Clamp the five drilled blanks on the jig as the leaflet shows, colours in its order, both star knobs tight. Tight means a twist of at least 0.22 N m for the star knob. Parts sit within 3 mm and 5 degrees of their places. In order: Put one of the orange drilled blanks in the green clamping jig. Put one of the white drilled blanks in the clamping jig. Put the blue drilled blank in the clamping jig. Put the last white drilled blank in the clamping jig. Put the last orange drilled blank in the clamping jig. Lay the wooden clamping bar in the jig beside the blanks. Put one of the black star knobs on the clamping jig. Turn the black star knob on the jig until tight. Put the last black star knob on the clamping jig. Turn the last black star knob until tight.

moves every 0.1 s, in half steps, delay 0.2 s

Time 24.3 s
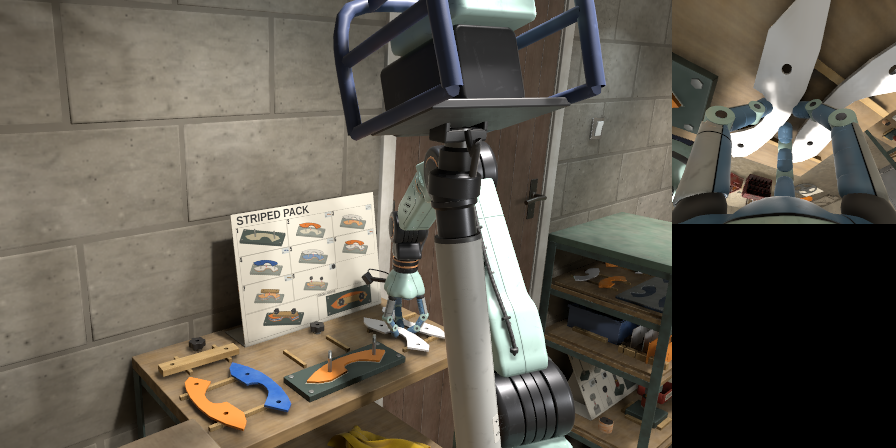C516 R541649565500600500573500568023t500478646i514511645m484511645e554545491

R458428452500448500500i497492497m504493497
R442448436500428500500t500512495i495491497m505491497
R432472426498416499500t500513494i494490495m506490495
R430490422498412499500i493490495m507489495
R429500419497410501500i489492493m510493494
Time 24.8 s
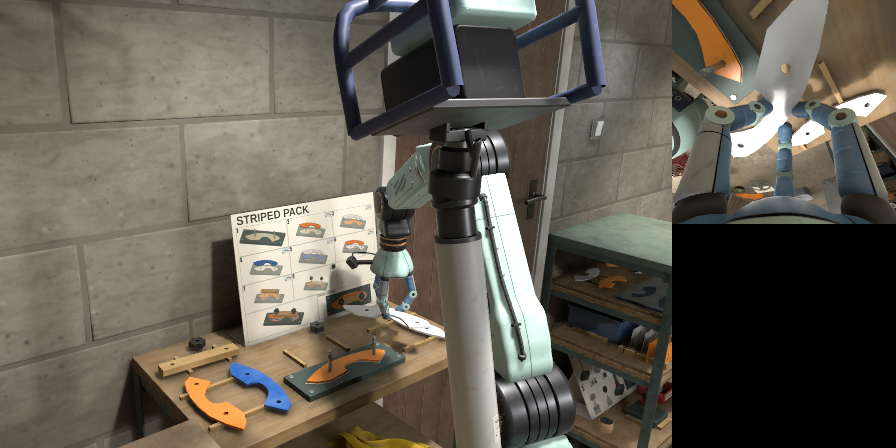C516 R529636552501600501529499596022t500478646i514510645m485510645e554538476

R431504420497410501500
R432508423497412501500
R435510429497420501500
R452508447497440501500t500512495i495493497m505494497
R469506466497462501500
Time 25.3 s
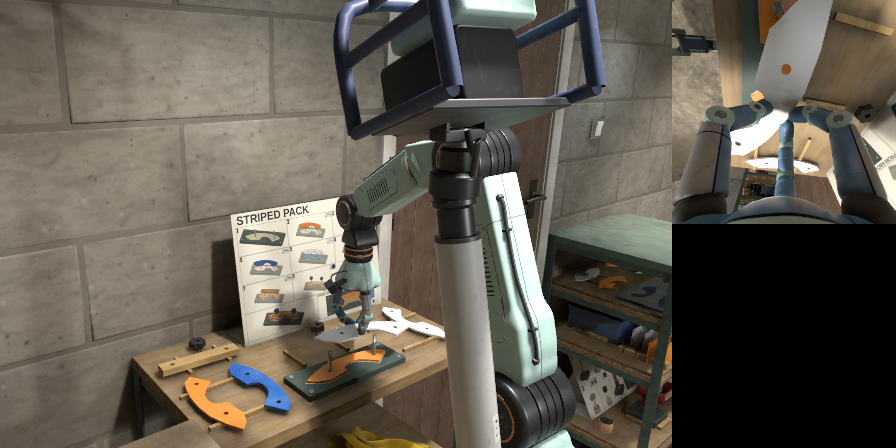C516 R510637530501600501449499586016t500478646i508509642m490509642e555535466

R486502485497482501500
hold
hold
hold
R494502503499498497500
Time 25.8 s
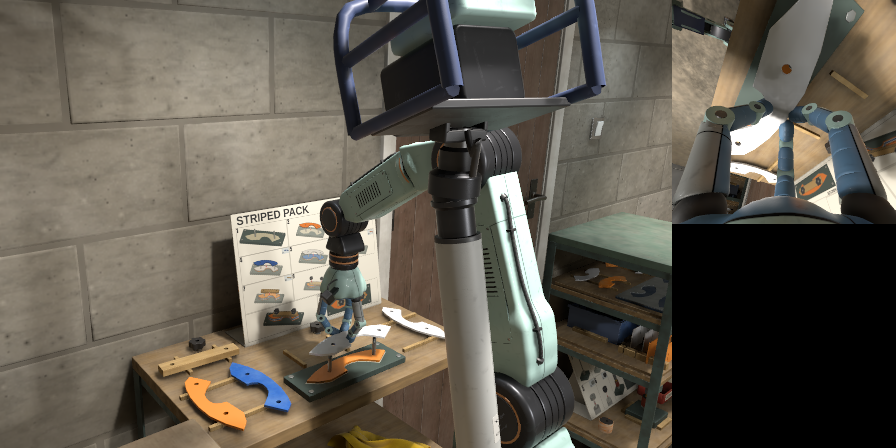C516 R506637526501600500434500575016t500478646i508510642m490509642e554535466

R488504505496494495500
R490506506496494495500
R495508504
R497508501
R500510500
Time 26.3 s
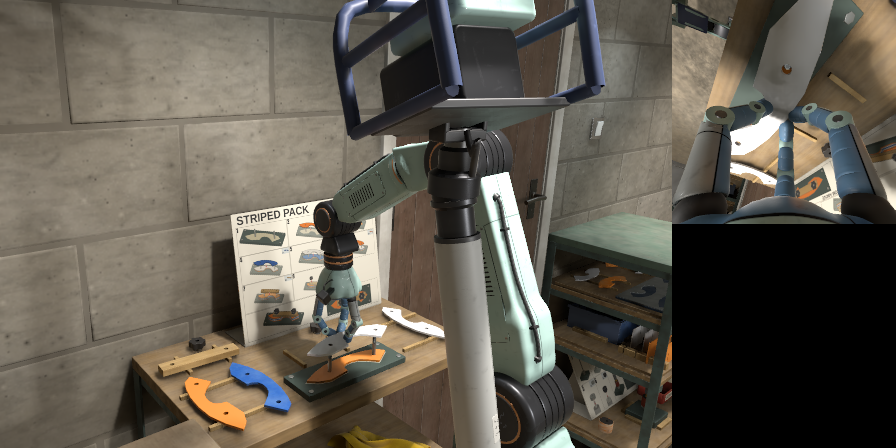C516 R504639527504600498432504573016t500478646i508510642m490509642e552537468

R500510500
R500508500
R500504500
hold
hold
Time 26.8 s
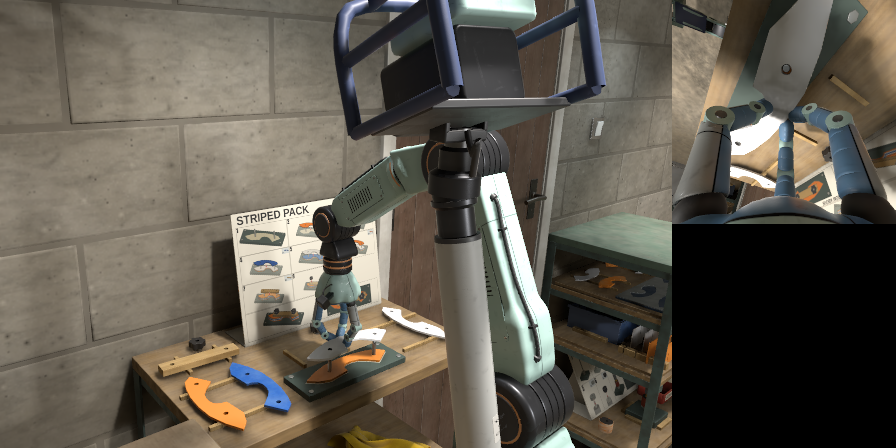C516 R504641527504600498432504573016t500478646i508510642m490509642e551537469

R500506500
R500514500
R500524500
R500530500
R500534500
R500534500
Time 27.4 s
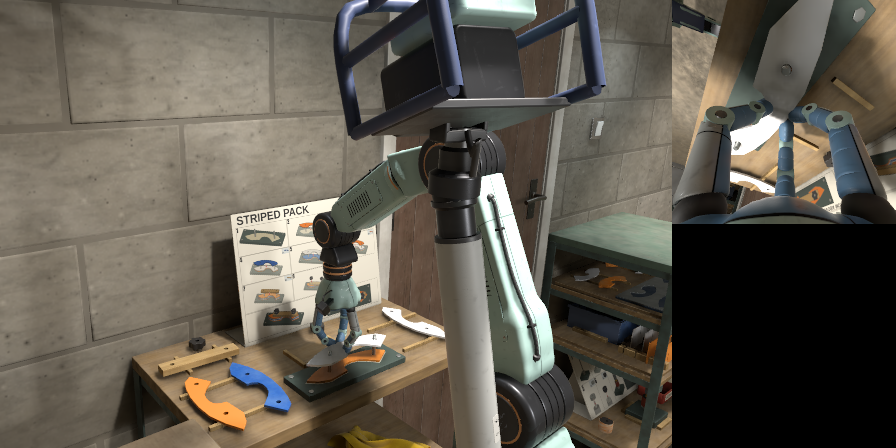C516 R504646527504600498432504573016t500478646i508510642m490509642e550538471

R500524500
R500512500
R500504500
hold
R500500500
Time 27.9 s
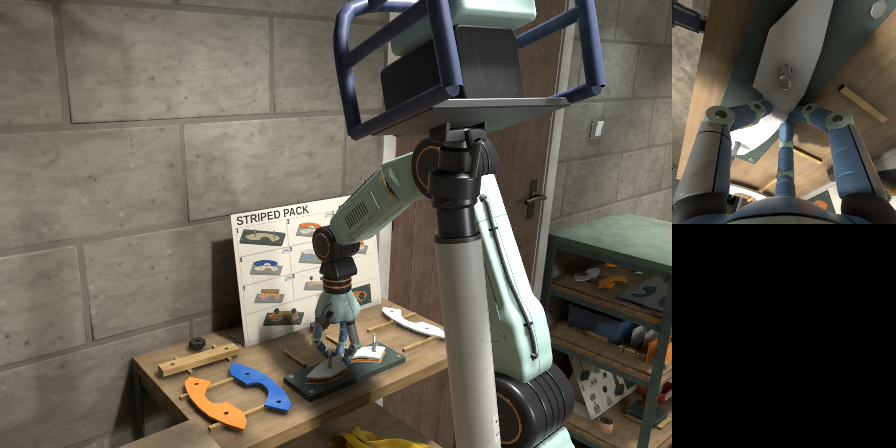C516 R504651527504600498432504573016t500478646i508510642m490509642e548539473

hold
Ri496494497m504494497
R500498500t500507496i501497499m499497499
Rt500498500i511503503m490502503
R500498500t500491500i518507504m484506504
Rt500490501i519507504m483506504
Rt500490501i513504503
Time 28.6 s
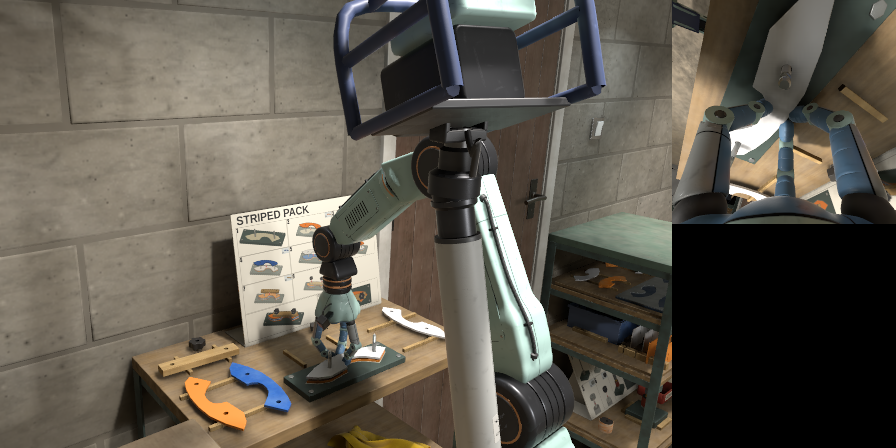C516 R504651527504600498432504573022t500477646i512511643m486510643e548539473

Rt500496501i506501501m495502501
R500498500t500499500
R500486500t500501500
R498470499
R494444494507508504500t500501500
